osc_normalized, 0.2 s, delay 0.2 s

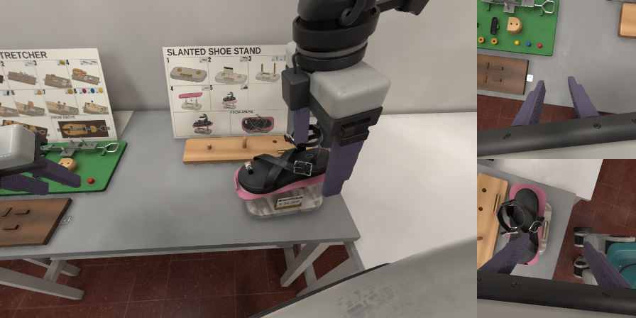R 310 -210 252, -4 -21 -98, -99 14 1, 104. L 458 240 179, 38 0 -93, 0 -100 0, 45. Head -18 48. Camera 145 -24 491, 64 -21 -74, -31 -95 0

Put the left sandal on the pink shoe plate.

done
